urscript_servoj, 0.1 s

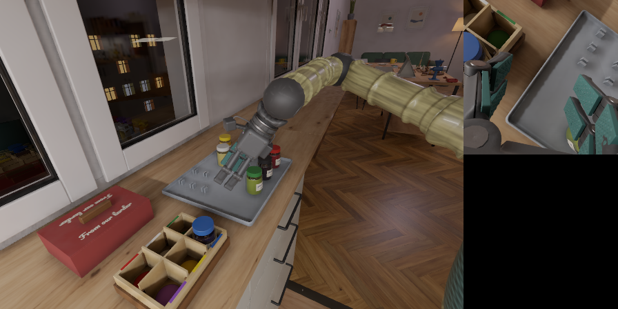R joints 110 51 83 130 73 77 72, 670 -123 1054, 56 9 -83, 17 -99 0, 74. Torso joints 582. Base. Camera 486 338 1363, 31 -83 -46, -94 -32 -4
servoj([1.9178, 0.8971, 1.4494, 2.2671, 1.2655, 1.3401, 1.2572])
rq_move(87)
set_torso([0.582])
set_base([0.000, 0.000, 0.0000])

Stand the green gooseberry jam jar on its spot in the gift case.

servoj([1.9353, 1.0143, 1.4433, 2.3045, 1.2861, 1.3412, 1.1966])
set_torso([0.581])
set_base([0.000, 0.000, -0.0001])
